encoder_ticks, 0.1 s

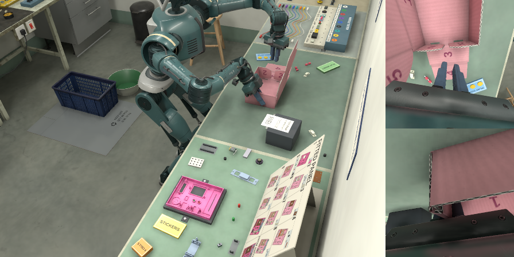R joints 88 36 -99 118 47 -79 90, 489 -107 27, 58 -1 -81, 2 100 0, 10. L joints 95 35 -86 96 95 -96 132, 473 137 109, 0 0 -100, -94 34 0, 14. Torso joints 283. Base. Camera 791 -1419 1082, -34 66 -67, 91 40 -6
3044,2459,916,3389,2584,1147,3067,10,3127,2445,1069,3139,3127,954,3547,14,283,0,0,2048

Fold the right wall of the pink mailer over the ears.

3023,2453,903,3375,2566,1161,3079,6,3131,2478,1075,3133,3130,943,3349,0,280,0,0,2048
